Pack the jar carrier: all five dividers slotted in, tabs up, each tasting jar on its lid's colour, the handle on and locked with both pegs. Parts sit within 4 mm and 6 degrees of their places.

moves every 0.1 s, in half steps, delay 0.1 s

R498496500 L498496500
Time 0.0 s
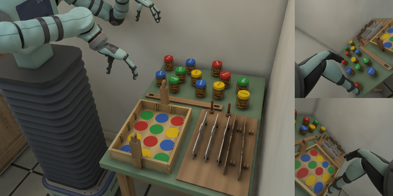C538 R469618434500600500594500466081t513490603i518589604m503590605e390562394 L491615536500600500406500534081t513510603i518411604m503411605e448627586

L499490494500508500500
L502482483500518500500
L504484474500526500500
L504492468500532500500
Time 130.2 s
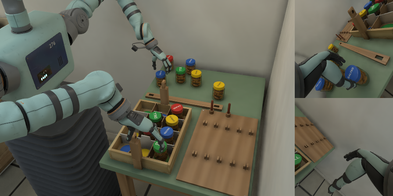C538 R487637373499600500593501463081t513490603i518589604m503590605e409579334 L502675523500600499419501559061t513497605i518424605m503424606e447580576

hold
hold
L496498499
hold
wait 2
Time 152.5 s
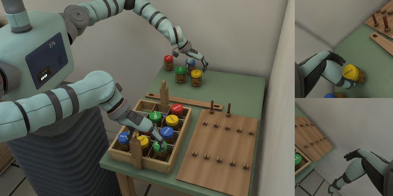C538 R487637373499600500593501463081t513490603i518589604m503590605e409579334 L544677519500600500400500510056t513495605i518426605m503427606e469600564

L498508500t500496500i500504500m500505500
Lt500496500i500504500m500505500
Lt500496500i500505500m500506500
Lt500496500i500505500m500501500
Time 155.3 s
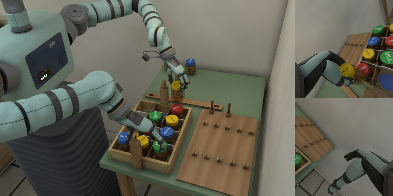C538 R487637373499600500593501463081t513490603i518589604m503590605e409578334 L515655460501600501434500575041t513489605i518436605m503435606e482599548

L411494440500534500500
L405494448498534500500
L403494451498534500500
L402496455500532502500
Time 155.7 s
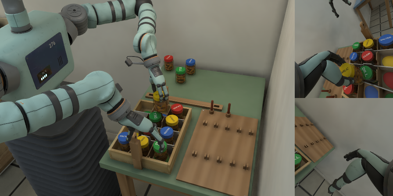C538 R487637373499600500593501463081t513490603i518589604m503590605e409578334 L495655446501600501456500590041t513489605i518436605m503435606e486602540

L402498457500532502500
L413502461500530500500
L436508471500522500500
L460508483500512502500
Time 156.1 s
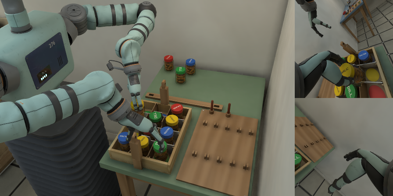C538 R487637373499600500593501463081t513490603i518589604m503590605e409578334 L475655436501600500479500598041t513489605i518436605m503435606e490605530

L483504495500506502500
L494498501
hold
hold
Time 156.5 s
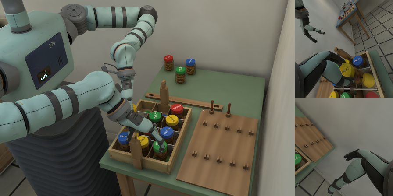C538 R487637373499600500593501463081t513490603i518589604m503590605e409578334 L470657434500600500485500599041t513489605i518436605m503435606e490608526

hold
hold
L500498502
hold
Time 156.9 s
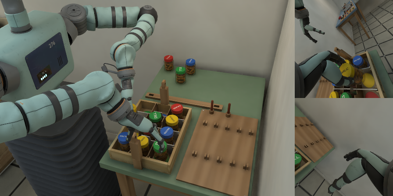C538 R487637373499600500593501463081t513490603i518589604m503590605e409578334 L470657434500600500485500599041t513489605i518436605m503435606e490607527

hold
hold
L498530502
L495566503
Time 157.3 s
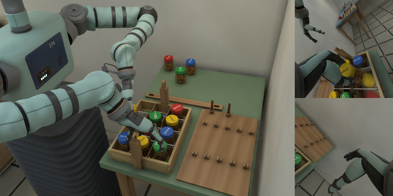C538 R487637373499600500593501463081t513490603i518589604m503590605e408578334 L470658434500600500485500599041t513489605i518436605m503435606e490608527

L497578504
L498574502e488550500
L498552502
L498530502t501480496i499512498m501508498
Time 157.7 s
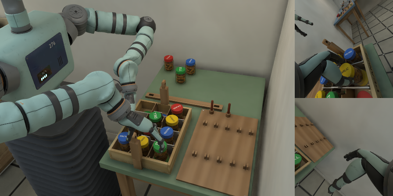C538 R487637373499600500593501463081t513490603i518589604m503590605e408579334 L470675434500600500485500599041t513489605i518436605m503435606e488619527

L498512502t500493499i500504499m500503499
L498502502t500501500i500499500m500499500
Lt500501500i500499500m500499500
L500498500t500501500i500498500m500498500
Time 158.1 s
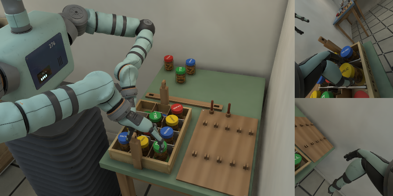C538 R487637373499600500593501463081t513490603i518589604m503590605e408579334 L470678434500600500485500599044t513491605i518434605m503433606e487622527

Lt500502500i500498500m500498500
Lt500504500i500494500m500495500
Lt500504500m500495500
Lt500502500
